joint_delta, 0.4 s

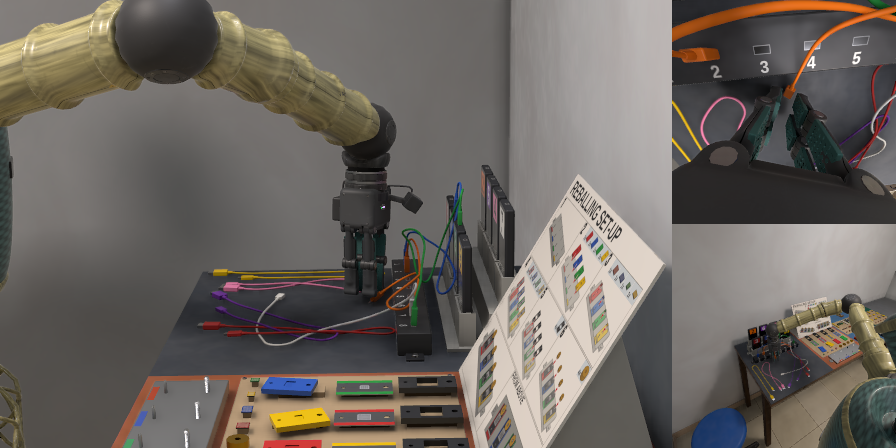R joints 115 49 51 106 -79 -73 86, 716 -300 33, -6 -7 -100, -60 -79 9, 18. Torso joints 565. Base. Camera 284 -1889 521, 23 94 -23, 97 -24 -3

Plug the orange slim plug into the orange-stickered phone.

R500502500500500502499492 B500500500
